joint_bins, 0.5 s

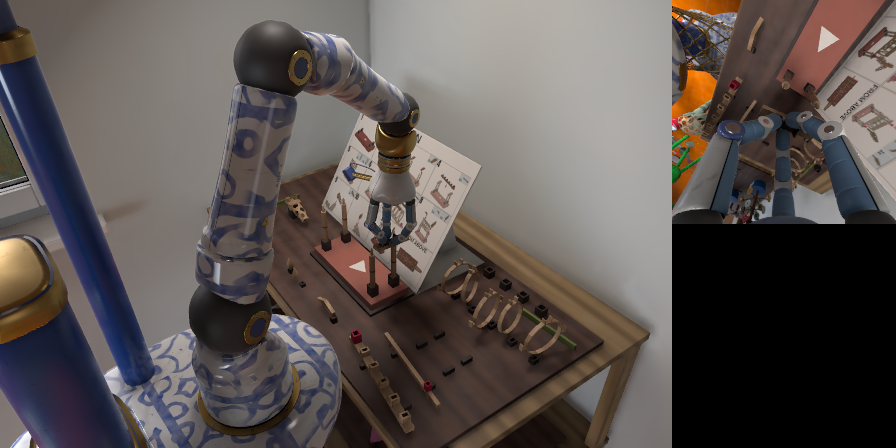R joints -14 19 -1 109 2 57 18, 447 97 204, -9 0 -100, 99 -11 -9, 10, tips 0 -12 146, 11 4 147, -14 6 147. Torso joints 508. Base. Camera -136 -531 833, 48 66 -57, 78 -62 -6

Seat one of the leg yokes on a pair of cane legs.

119 137 131 120 127 127 142 0 128 128 128 128 128 128 128 128 128 128 128 128 128
